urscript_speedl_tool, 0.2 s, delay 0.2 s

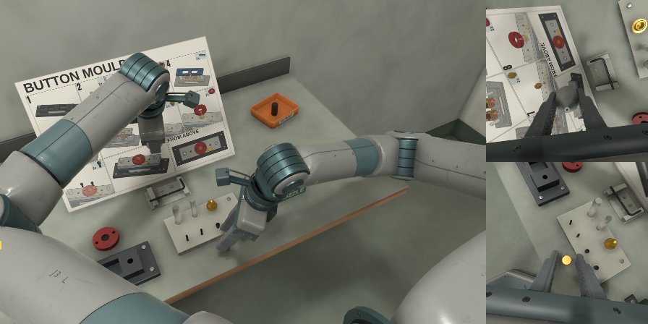R -48 715 461, -42 90 7, 15 0 99, 36. L -216 616 665, -16 91 39, 18 41 -89, 41. Base. Camera 761, -1 72 69, 100 1 0

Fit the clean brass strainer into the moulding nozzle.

speedl(in_tool([-0.001, 0.002, 0.002, 0.00, 0.00, 0.00]), a=5) # right
rq_move(235) # right
speedl(in_tool([0.000, 0.000, 0.000, 0.00, 0.00, 0.00]), a=5) # left
rq_move(254) # left
set_base([0.000, 0.000, 0.00])
